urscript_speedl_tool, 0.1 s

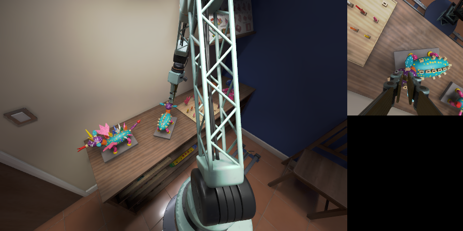R -15 591 795, -18 98 -12, -45 -19 -87, 12. Camera 833, 0 70 71, 100 0 0

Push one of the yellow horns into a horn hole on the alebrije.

speedl(in_tool([0.000, 0.000, 0.000, 0.00, 0.00, 0.00]), a=5)
rq_move(221)
